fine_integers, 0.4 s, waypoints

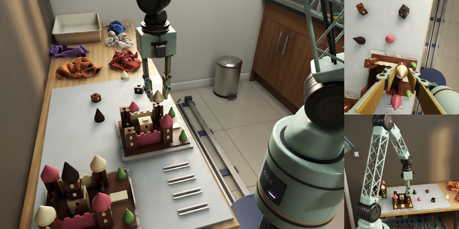R 464 -334 936, 0 -1 -100, -100 -2 0, 43. Base. Camera 646 481 1454, -23 -77 -60, -96 28 0
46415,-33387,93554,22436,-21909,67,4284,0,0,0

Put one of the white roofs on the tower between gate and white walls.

46415,-33386,93254,22514,-21956,-7,4022,7,8,2
